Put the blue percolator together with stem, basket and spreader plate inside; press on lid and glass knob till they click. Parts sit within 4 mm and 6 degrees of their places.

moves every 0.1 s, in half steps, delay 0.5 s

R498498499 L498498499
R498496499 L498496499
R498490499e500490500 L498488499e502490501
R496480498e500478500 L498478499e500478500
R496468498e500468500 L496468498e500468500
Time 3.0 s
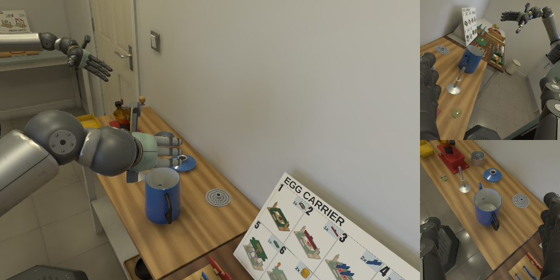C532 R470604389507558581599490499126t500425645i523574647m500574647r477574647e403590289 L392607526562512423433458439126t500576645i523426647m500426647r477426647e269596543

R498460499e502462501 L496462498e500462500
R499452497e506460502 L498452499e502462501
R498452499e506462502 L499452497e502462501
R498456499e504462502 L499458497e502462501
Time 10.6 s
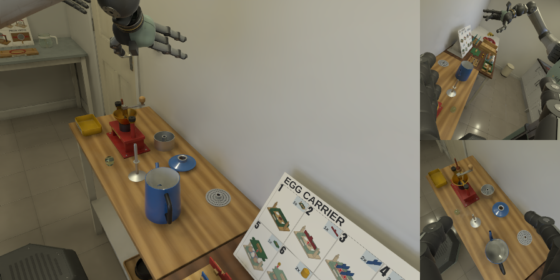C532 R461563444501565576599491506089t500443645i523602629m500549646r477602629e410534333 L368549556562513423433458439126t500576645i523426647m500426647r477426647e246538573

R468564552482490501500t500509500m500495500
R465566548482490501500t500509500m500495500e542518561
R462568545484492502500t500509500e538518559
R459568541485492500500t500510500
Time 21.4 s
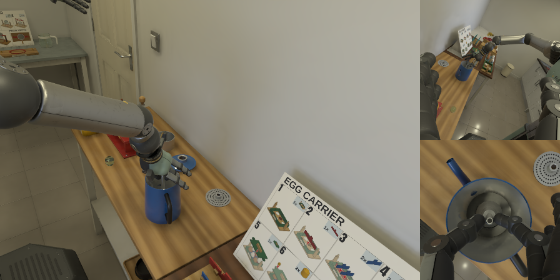C532 R472659433512589545598496482012t500484644i523581644m500513646r477581644e425554348 L368549556562512423433458439126t500576645i523426647m500426647r477426647e246538573

R513460531500504500500t500491500i500507494m500509500
R526470563500508500500t500489500m500511500r500503497
R538480587502512501500i500501499
R537488598502512501500r500501499
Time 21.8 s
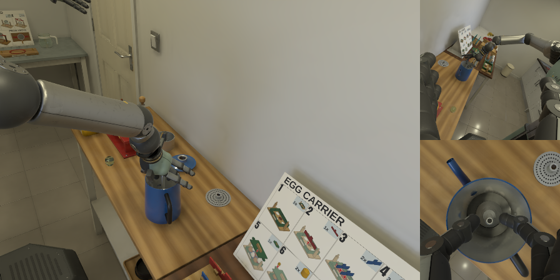C532 R472657433512589545598496482024t500478645i523595635m500519646r477595635e425553348 L368549556562512423433458439126t500576645i523426647m500426647r477426647e246538573

R533492603503512499500i500503498r500504496e539532579
R525494601501514498500i500503497m500501500r500504496e535526582
R518496603501514498500i500502498
R509500603503514499500r500504497
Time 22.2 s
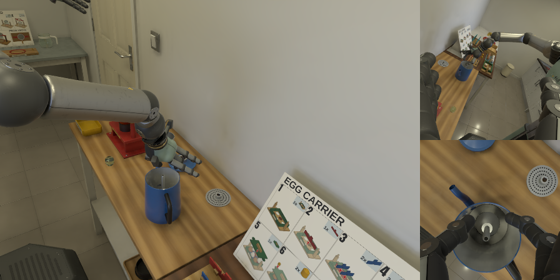C532 R477651445514588545597496477044t500468645i523599632m500530647r477600631e429556354 L368549556562513423433458439126t500576645i523426647m500426647r477426647e246538573

R503502603503514499500
R498504605503514499500
R489508606503514499500r500501499e500554595
R481512604503514499500e485570593
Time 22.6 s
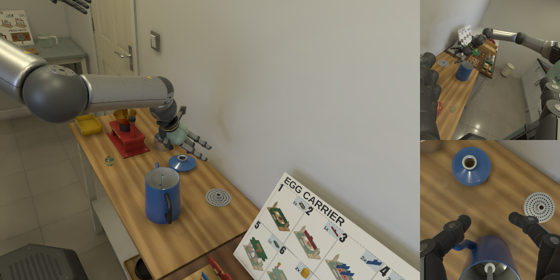C532 R484650467518588544594497467048t500466645i523602630m500532647r477600632e436563372 L369549556562513423433458439126t500576645i523426647m500426647r477426647e245538573

R469516600503514499500e475572591
R464516598503514499500e469566591
R457520593503514499500e459566589
R454524591503514499500e451562586
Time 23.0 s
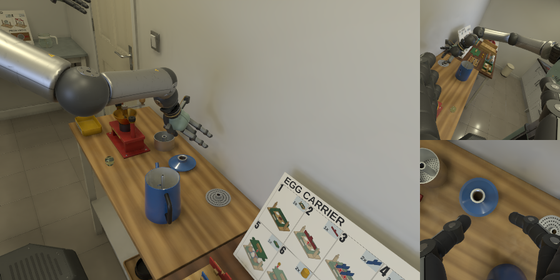C532 R483651490523587543590498457048t500466645i523602629m500532647r477603628e439571390 L368549556562512423433458439126t500576645i523426647m500426647r477426647e245538573

R451532586503512499500e446558579
R447540582503512499500e438556576
R450548568503510499500e437548563
R455554555503508499500e449532555
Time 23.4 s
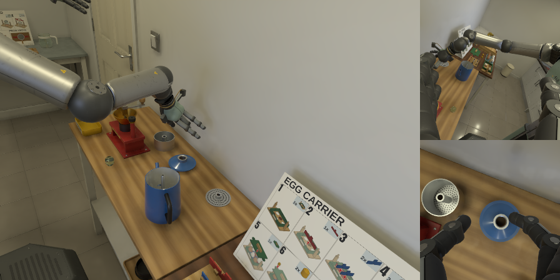C532 R476656512527587542585499448049t500466645i523602629m500532647r477603629e432586409 L368549556562512423433458439126t500576645i523426647m500426647r477426647e245538573

R472552532
R488542514
R497524501501502498500
R499506497
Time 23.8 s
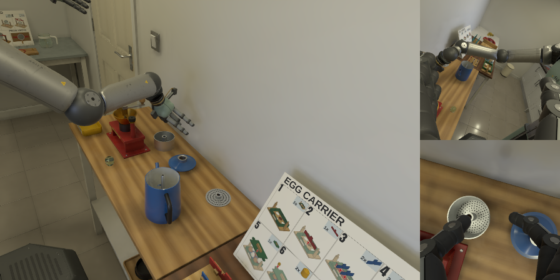C532 R465664529530587540581500441049t500466645i523602629m500532647r477603629e419597425 L368549556562512423433458439126t500576645i523426647m500426647r477426647e245538573

hold
R499498497
Rt500501500m500499500
R493504495t500504500m500495500
